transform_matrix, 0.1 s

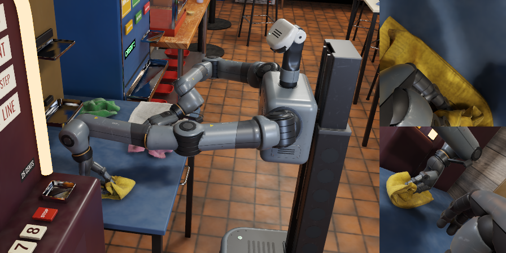R 518 73 835, 34 25 -90, 73 53 43, 48, tips 17 14 123, 26 79 125, 6 79 124, -16 80 121. L 627 282 794, -81 -10 -57, -56 -9 82, 1, tips 13 -38 123, 24 -53 125, 6 -57 124, -13 -49 121. Base. Camera 279 1497 1705, 6 -87 -48, -100 -9 3
right matrix: -0.586 0.735 0.341 0.518 0.810 0.528 0.255 0.073 0.007 0.426 -0.905 0.835; gripper: 0.048; thumb: 0.017 0.014 0.123; index: 0.026 0.079 0.125; middle: 0.006 0.079 0.124; ring: -0.016 0.080 0.121
left matrix: 0.139 -0.564 -0.814 0.627 -0.990 -0.094 -0.104 0.282 -0.018 0.820 -0.572 0.794; gripper: 0.001; thumb: 0.013 -0.038 0.123; index: 0.024 -0.053 0.125; middle: 0.006 -0.057 0.124; ring: -0.013 -0.049 0.121
base: 0.000 0.000 0.000

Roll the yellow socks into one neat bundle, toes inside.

right matrix: -0.586 0.735 0.341 0.518 0.810 0.528 0.255 0.073 0.007 0.425 -0.905 0.835; gripper: 0.049
left matrix: 0.138 -0.564 -0.814 0.627 -0.990 -0.094 -0.103 0.281 -0.019 0.821 -0.571 0.794; gripper: 0.000; thumb: 0.021 -0.070 0.107; index: 0.022 -0.033 0.115; middle: 0.006 -0.047 0.119; ring: -0.012 -0.049 0.121
